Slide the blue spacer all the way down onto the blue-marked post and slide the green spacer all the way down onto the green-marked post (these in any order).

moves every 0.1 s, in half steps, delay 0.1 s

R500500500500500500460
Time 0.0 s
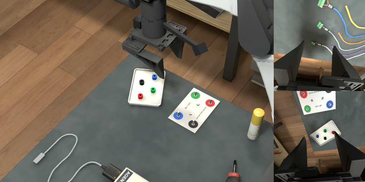C551 R517705440501600498440499420075 L428706322501600500440501420075

R494510510502500504460
R483524527505502508461
R471544546509502513500
R462564561511502516500
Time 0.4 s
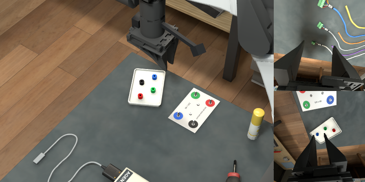C551 R513707444495600502439499421024 L428706322501600500440501420075

R464574558512502519500
R473570547513502520500
R484560530512502519500
R492544516510502518500
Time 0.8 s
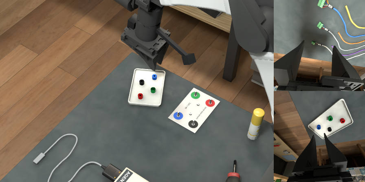C551 R507721454483598511438498422024 L428706322501600500440501420075

R496518507507502516500
R497496505
hold
hold
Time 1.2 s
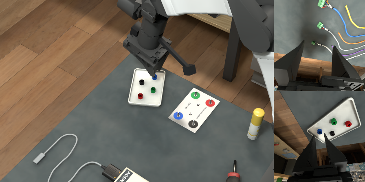C551 R507725454479597514437497422024 L428706322501600500440501420075

R497492501
R498506499501500503500
R497520498500498500500
R497524498
R496526500
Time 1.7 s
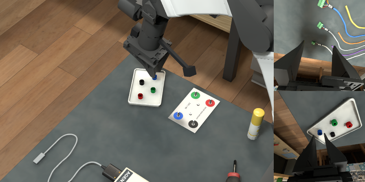C551 R507726454478597514438498422024 L428706322501600500440501420075

R499528494499498497500
R501524491
R501520491
R501518494498498499500
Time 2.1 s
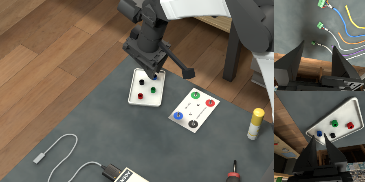C551 R506728454478596515438498422024 L428706322501600500440501420075

hold
R500514496
R499508497499500497494
R499502502500500500500
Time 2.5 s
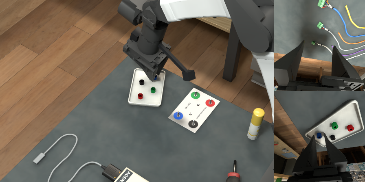C551 R506729453478596514438498421022 L428706322501600500440501420075

R500496504502500501481
R500494504
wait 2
R497492501
R497470501502500504500
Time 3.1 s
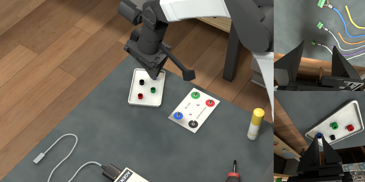C551 R506729454478596515438498421012 L428706322501600500440501420075

R499448497
R512440470502500501500
R525444445
R531458425
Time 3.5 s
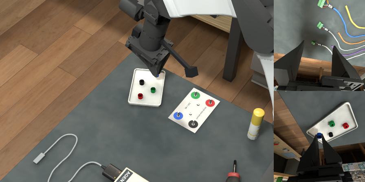C551 R509721449478596514438497422012 L428706322501600500440501420075

R533474417503500502500
R539490416502500501500
R541496415
R537502426
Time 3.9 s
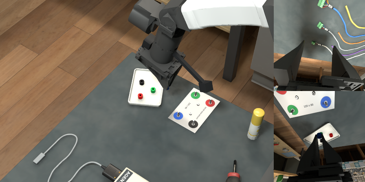C551 R516719432477596514438497421012 L428706322501600500440501420075

R529508438
R518514460504502500500
R509516478
R503512492
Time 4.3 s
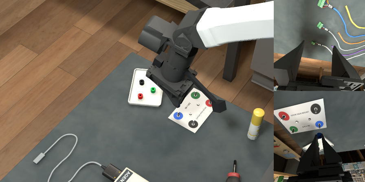C551 R520722423478596514438498421012 L428706322501600500440501420075

hold
hold
hold
R497500501
R497504498
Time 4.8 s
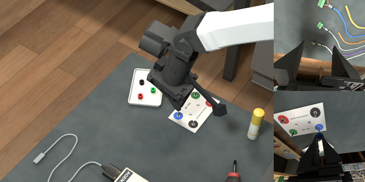C551 R520723422478596514438498421012 L428706322501600500440501420075

R498508499
R500508500
hold
hold
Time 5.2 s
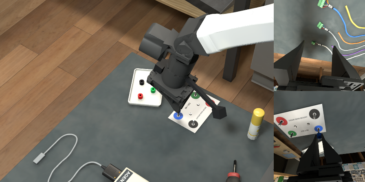C551 R520724422478596515438497421012 L428706322501600500440501420075

hold
R500506500501500498500
R502512501499500497500
R503516499497500493500
R504520498497500493500
R503516499
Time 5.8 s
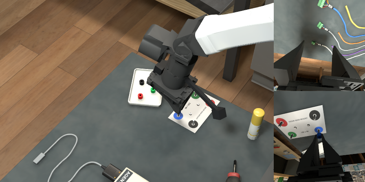C551 R520726422479597513438498421012 L428706322501600500440501420075

hold
R501508498499500497500
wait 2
R500506500501500503500
R499508502503502507500
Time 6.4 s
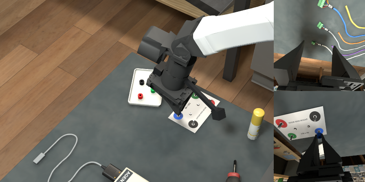C551 R520726422480597514438498422012 L428706322501600500440501420075

R501516498501502506500
R502520497499500502500
R504518498497500501500
R504518498
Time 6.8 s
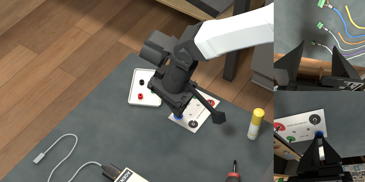C551 R521729422478596514438497422012 L428706322501600500440501420075

R504516498
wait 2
R501508498500500500510
R499500497502500501513
R498498499
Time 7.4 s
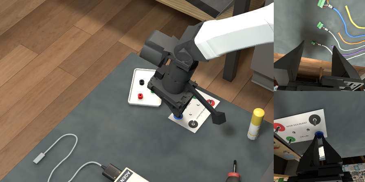C551 R520729422478596514438497422025 L428706322501600500440501420075

R500498500
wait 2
R496474502503500502500
R491450511
R475440532502500501500
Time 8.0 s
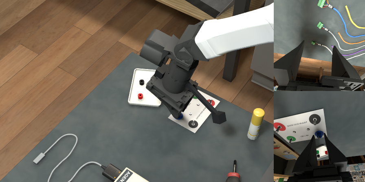C551 R520726422478597514438498422025 L428706322501600500440501420075

R458448552500500500500
R449468570
R451490575
R451510571
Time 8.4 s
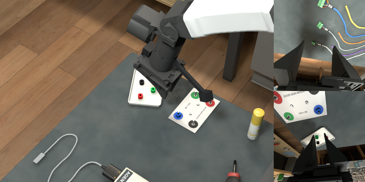C551 R511718435477596516437498422025 L428706322501600500440501420075

R455524561497498501500
R475536536496498500500
R497540517495500497500
R501530506
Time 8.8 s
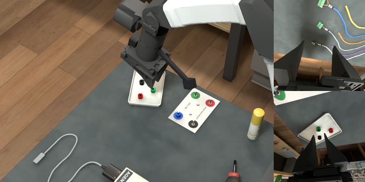C551 R506724442479597514438498422025 L428706322501600500440501420075

R501518503
hold
hold
R502522497
R500530496499500497500
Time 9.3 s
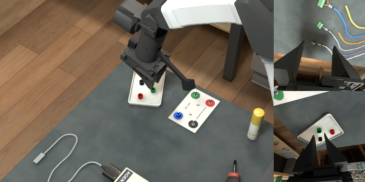C551 R506724443478596515437498422025 L428706322501600500440501420075

R500532496
R499528497
R501524498
R501522498
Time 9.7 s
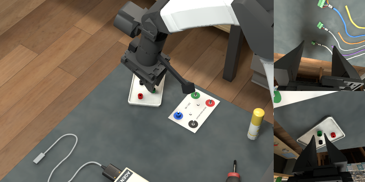C551 R505728443479597515437498422025 L428706322501600500440501420075

hold
hold
hold
R500506500500500500494
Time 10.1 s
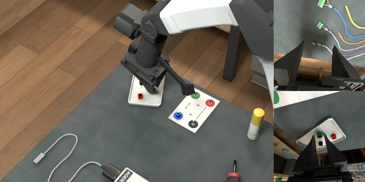C551 R505729443478597515437498422025 L428706322501600500440501420075

R499498502500500500475
hold
R498498499
hold
R499494502502500501500
R501472503
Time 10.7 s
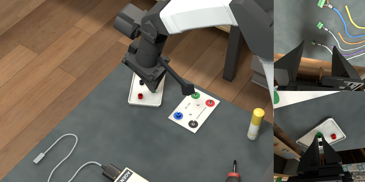C551 R505729443478597515437498422012 L428706322501600500440501420075

R508448503502500504500
R538438493502500504500
R570442487502500501500
R591460486502500501500
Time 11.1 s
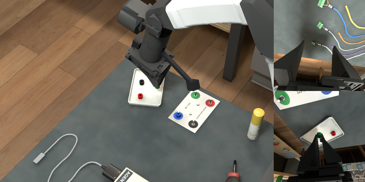C551 R512720442478596516437498422012 L428706322501600500440501420075

R595480484501500503500
R589498482
R576508484
R549516490500498504500
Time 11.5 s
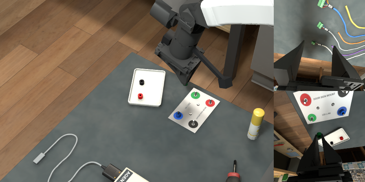C551 R529719439479596516437499423012 L428706322501600500440501420075

R527518495
R507512500
hold
hold
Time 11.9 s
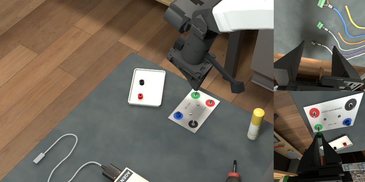C551 R532722438478596515437498422012 L428706322501600500440501420075

hold
R498504499
R498512499
R499512502
R499508502
